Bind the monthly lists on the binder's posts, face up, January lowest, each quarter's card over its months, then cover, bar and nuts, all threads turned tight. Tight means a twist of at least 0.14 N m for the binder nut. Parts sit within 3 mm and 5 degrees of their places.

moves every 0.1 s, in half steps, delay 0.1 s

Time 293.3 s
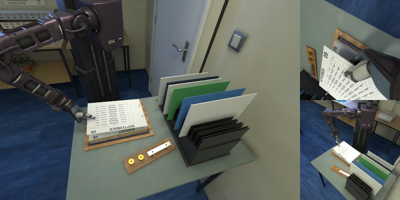C544 R432645359599514495485597482006t512531604i518551605m503549605r489546602l477547591e377554352

R446500483495500515500r501500499
R454488486492500508500r501499499
R463470490489498500500i500499500m500501500r501501499l500503500
R486446492485496494500t500499500r500505500l500505500e492454508
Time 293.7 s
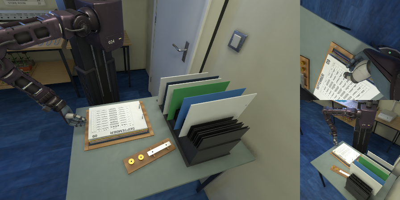C544 R421645356597525495474594479010t513529604i518553605m503551605r490547602l477549591e377548352

R508426491480494491500t500498500
R538420482477494488500l500503500
R559424473479494489500
R579430464481494489500
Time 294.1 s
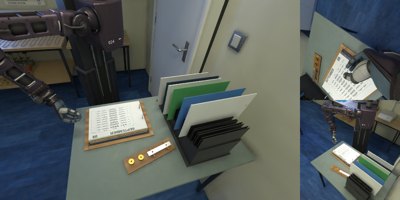C544 R422631353598519495480592466012t512527604i517552605m503552605r490552602l477553591e376538353

R585436460480494491500
R590438458480494491500
R590440458482496490500
R590438458482496490500
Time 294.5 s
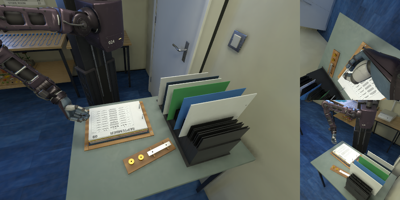C544 R438618345599512497488587453012t513527604i517552605m503552605r490552602l477554591e376531355

R589440460482494490500
R585448469480494491500
R580458480476494490500
R572474499471494485500
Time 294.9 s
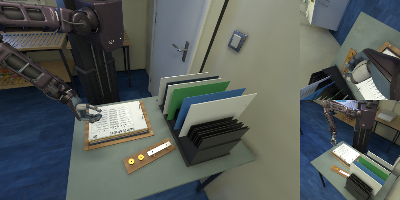C544 R456606337600506500496581442012t513527604i517552605m503552605r490552602l477554591e377531355

R567490516470492485500
R566498529466490483500
R564502534464490482500
R563504536464490482500
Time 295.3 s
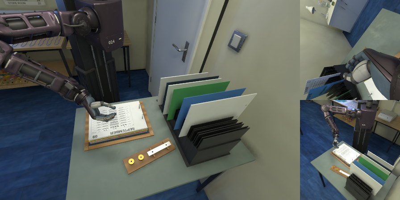C544 R470602339600496506507567426012t513527604i517552605m503552605r490552602l477554591e379543351

R561506535466490483500
R561504535466490483500
R561504535464492482500
R563504536464490482500
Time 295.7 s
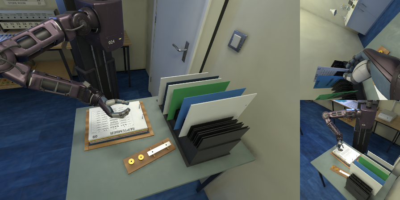C544 R482603346598486515520545413012t513527604i517552605m503552605r490552602l477554591e382563350

R564504534466490483500
R564504532466490483500
R567506531466490483500
R573508532465490485500
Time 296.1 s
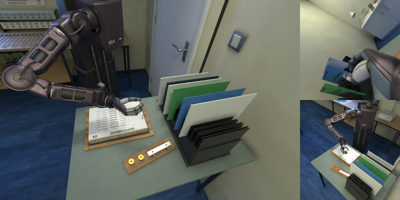C544 R495603353594479526530519406012t513527604i517552605m503552605r490552602l477554591e390581352

R579510530465490485500
R583510525466492483500
R579512523468492484500
R552506516478494490500
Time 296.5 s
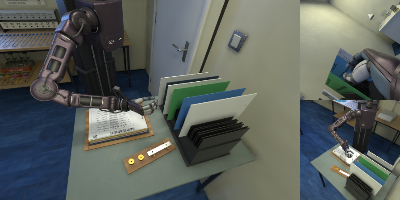C544 R511605359589476538537491407012t513527604i517552605m503552605r490552602l477554591e404595355

hold
hold
R497500501
hold
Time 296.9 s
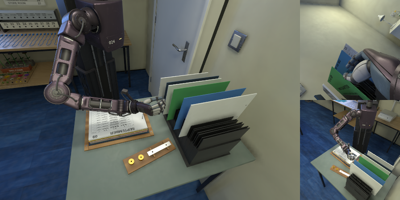C544 R517606361587476543539481410012t513527604i517552605m503552605r490552602l477554591e410599356

R515500506
R537500514e533510504
R557498520
R566498524
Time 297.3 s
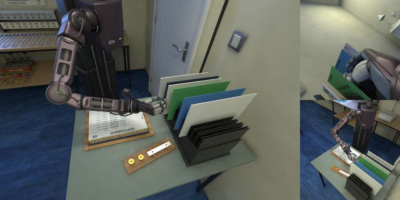C544 R520606362587476542539481410012t513527604i517552605m503552605r490552602l477554591e413600357

R568500525
R568500523
R571500522
R575498524
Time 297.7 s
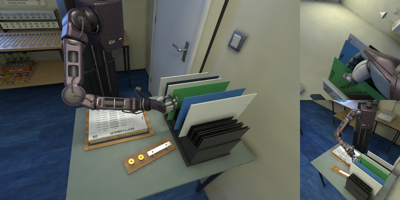C544 R534606366587476543539481410012t513527604i517552605m503552605r490552602l477554591e425604361

R560498522
R532500512
hold
hold
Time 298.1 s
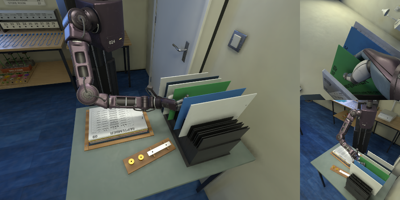C544 R546606370587476543539481410012t513527604i517552605m503552605r490552602l477554591e436606365

hold
hold
hold
R498500504
hold
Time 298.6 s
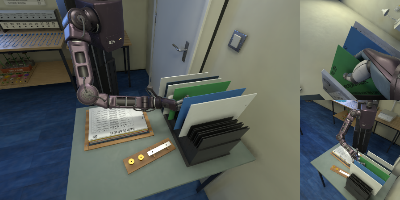C544 R546606369587476542539481410012t513527604i517552605m503552605r490552602l477554591e436607365

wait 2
Rt500503500i500496500m500496500r500496500l500496500
R503498503
Ri500496500m500496500r500496500l500496500
R505500504t500503500i500496500m500495500r500495500l500496500
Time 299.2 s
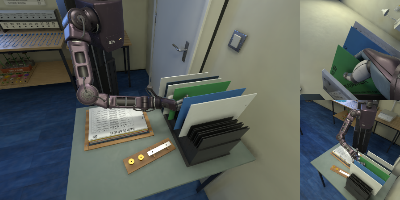C544 R546606370587477542539481410008t513529604i518549605m503549605r490550602l477551591e436607365

Ri500496500l500496500
R505500504t500503500i500495500m500495500r500495500l500496500
Rt500503500i500495500r500496500l500496500
R498498504t500502499i500498499m500500499r500495500l500495500
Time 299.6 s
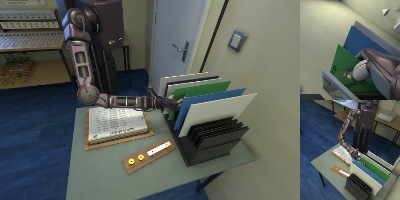C544 R546606370587477542539481410001t513531604i518546606m503544605r490545602l477547591e437607365

R472492494t501507497i500496497m500499498
R443484486t501512495i499493496m500498498
R422478479r500498499e426480466
R417478479t501512496i499493497m500497499r500498499l500499500e426472466
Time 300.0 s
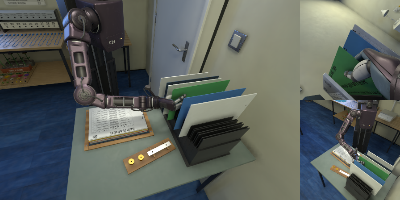C544 R541605368588477542539481410000t513533603i518545605m503543604r489541602l477542591e431606363

R421480481
R421482481
R416484477r501498499
R408486475
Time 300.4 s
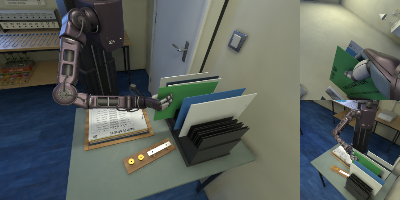C544 R525601364588477542539481410000t513533604i517545605m503543604r489541602l476541591e415600357

R403492473
R396496472
R393498471
R393498471
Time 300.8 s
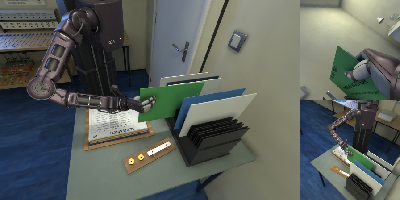C544 R505599358588477542539481410000t513533604i517545605m503543604r490541602l476541591e399590353

R393498471
R393500471
R399502471503500499500
R408504475506500501500
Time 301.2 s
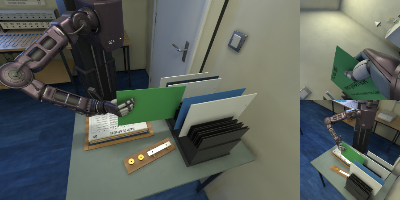C544 R482599351588477542539481410000t513533604i517545605m503543604r490540602l476541591e385574351

R425506483516500503500i500492497r499500500
R442510492524502506500
R461512500531502509500
R472514505535502511500
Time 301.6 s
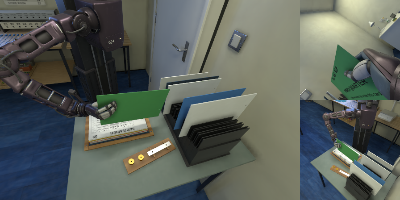C544 R466600347588475539539491408000t513533604i517545605m503542604r489540602l476541591e380563351

R474516509537502510500r501498500
R474516509537504510500
R474514509538504512500
R476514509538502512500
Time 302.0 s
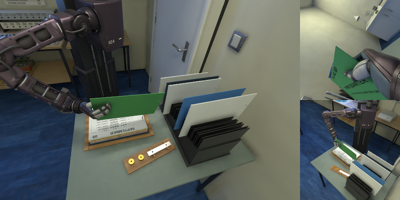C544 R460603348591473531536518409000t513533604i518544605m503543604r489541603l476541591e379558351

R477514508536502511500
R475516507536502511500
R477522508538502512500
R477528508539502510500
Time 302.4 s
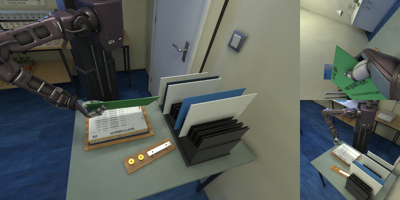C544 R454607349594473522532544416000t513533604i518544605m503543604r489540603l476541591e378552351

R479532508537502510500
R480538506536502511500
R480542506538502512500
R480542506538502512500t500511496r501497498
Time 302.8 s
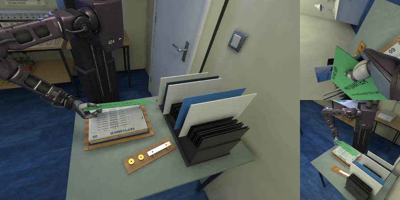C544 R450613350596476514527567431000t513533604i518544605m503543604r489540603l476541591e378550351

R480542506536502511500
R480542506536504511500
R483546508536504511500
R487550505536502511500
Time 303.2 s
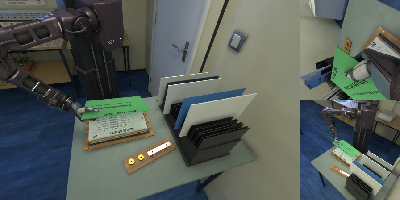C544 R445622351598481506519585451000t513533604i518544605m503543604r490540602l476541591e378550351

R492556503536502511500
R497558503532502512500
R501538503521502507500
hold
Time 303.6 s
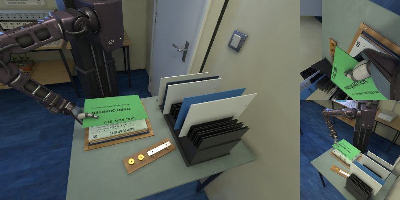C544 R443634352599488500511596474000t513533604i518544605m503543604r490540602l476541591e378555351

R502500501502500501500
hold
hold
hold
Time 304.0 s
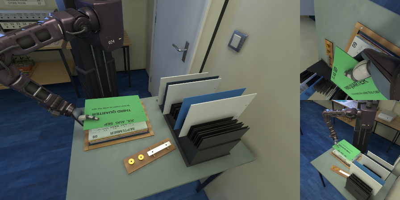C544 R443636351599490500510597477000t513533604i518544605m503543604r490540602l476541591e378556352

hold
R504498502
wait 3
R503512499508502501500
R505522498516502503500
R504518500
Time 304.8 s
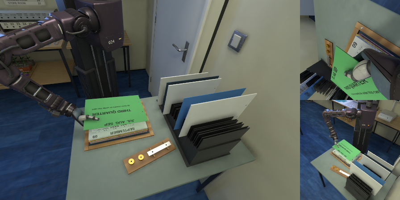C544 R443637351599490499510597479000t513533604i518544605m503543604r490540602l476541591e378556352

R502506501
hold
hold
R502504501502500501500
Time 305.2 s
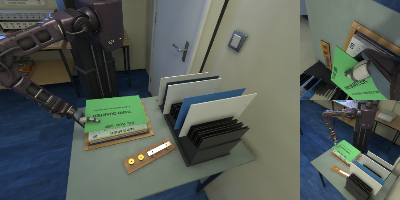C544 R443639351600491498509598484000t513533604i518544605m503543604r490540602l476541591e378558352

R502508501
R502512501
R503514503
R503516503
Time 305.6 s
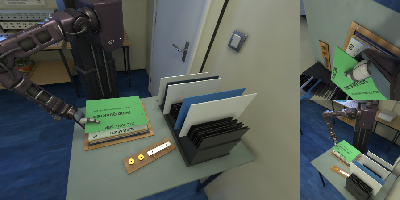C544 R443641351600491498508598485000t513533604i518544605m503543604r490540602l476541591e378559352

R502516501
R502512501
hold
hold
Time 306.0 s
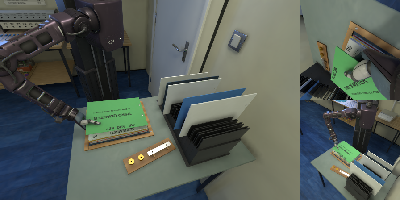C544 R443644351600491498508598485000t513533604i518544605m503543604r490540602l476541591e378562353

hold
R485494495502502516500t500506498i500496499m500499500r500499499
R466490492502502529500t500499500i500499500m500499500r500499500
R453492488505502535500t500498500i500502500m500502500r500502500l500502500
R447498486504502532500t500496500i500504500m500504500r500504500l500505500
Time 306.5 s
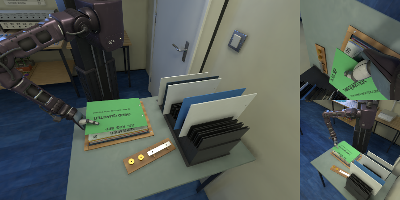C544 R441643350600501497499599485000t512532604i518545606m503543605r489541602l476541591e378557352

R445504485499500528500t500496500i500508500m500508500r500512501l500512500
R445506485495500522500t501495500r500512500l500511500
R445502485495500515500t500498500r500507499l502508499
R449496487494498508500m501502500l501505500
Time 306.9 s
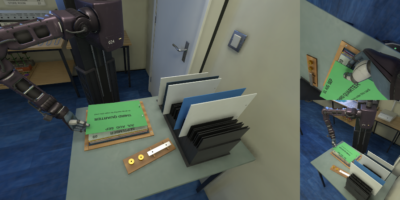C544 R429645347598521496479597485011t512527604i518551605m503550605r489551603l476551592e378548351

R459484489490496502500l500502500
R474470491484492497500l499500501
R493454497475488491500
R511446500470484489500l500499500e501472503
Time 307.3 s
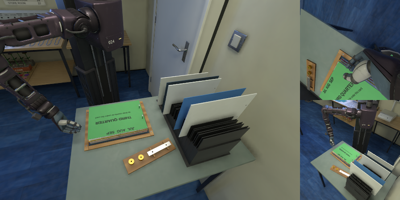C544 R420642344597523498477595478013t512526604i518552605m504552605r489553602l477555592e379544350

R533442504466482487500e498474506
R554442506466482487500
R577444507469482486500
R595446508469482486500
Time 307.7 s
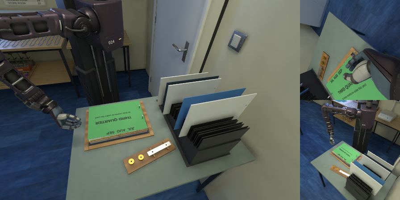C544 R426630345599516505488589455013t512526604i518552605m504552605r489553602l477554592e379538351

R604448510469482486500
R606448511468482488500
R607448509470484489500
R604448510471484487500
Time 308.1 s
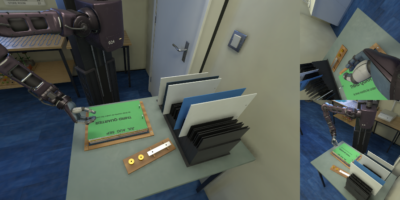C544 R446619347598509515503577436013t512526604i518552605m504552605r489553602l477554592e379537351

R604448510469484486500
R603454514468484488500
R596472524465488489500
R591492535464494487500
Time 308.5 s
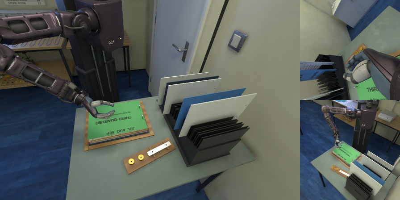C544 R467609349597505524517561422013t512526604i518552605m504552605r489553602l477554592e379544350

R583516549464502487500
R577534559464506487500
R572542564462508488500
R574544565462508488500
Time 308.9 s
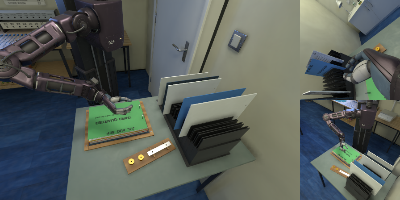C544 R484610358597502524522538410013t512526604i518552605m504552605r489553602l477554592e383570351

R581538559466508487500
R591532552468508488500
R600526546472506490500e590596548
R601520539475504491500e593574542
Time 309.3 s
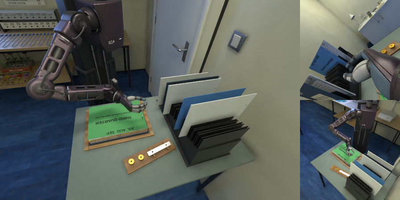C544 R501618369598499518518512402013t512526604i518552605m504552605r489553602l477554592e396598361

R566510524e561540526
R526502511494502498500e524514510
R501500503
hold
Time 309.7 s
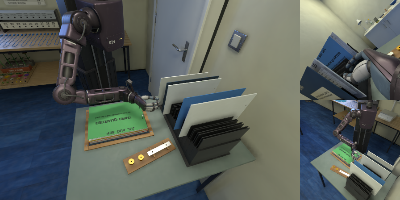C544 R515621374599497516516500401013t512526604i518552605m504552605r489553602l477554592e409608367

hold
hold
R523500508
R544500515
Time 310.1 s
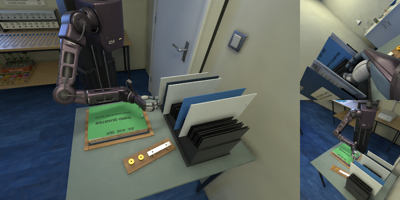C544 R514621374599496516516500401013t512526604i518552605m504552605r489553602l477554592e409609367

R557500518
R553500519
R534500513
hold
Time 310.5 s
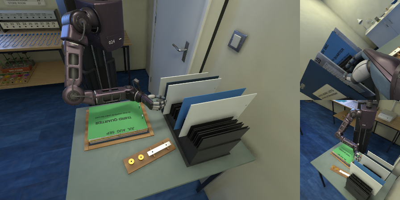C544 R524621377599496516516500401013t512526604i518552605m504552605r489553602l477554592e418612370

hold
hold
hold
hold
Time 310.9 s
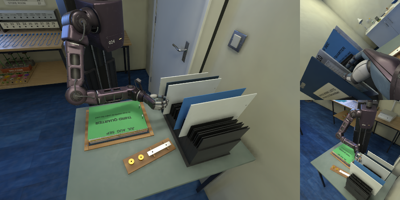C544 R526621377599496516516500401013t512526604i518552605m504552605r489553602l477554592e419613371

R499500502
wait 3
Rt500504500i500495500m500496500r500496500l500495500
R504500502
Ri500494500r500496500l500495500
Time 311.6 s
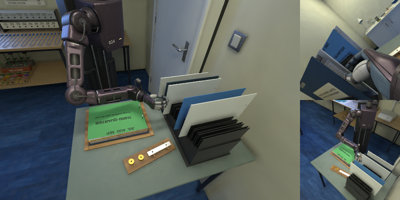C544 R525621377599496516516500401012t512527604i518551605m504551605r489552602l477553592e419613371

R504500502t500504501i500494500m500496501r500495500l500495500
Ri500494500m500496501l500495500
R499500502t500505500m500495500r500495500l500496500
Rt501505498m500499499r500493500l500494500
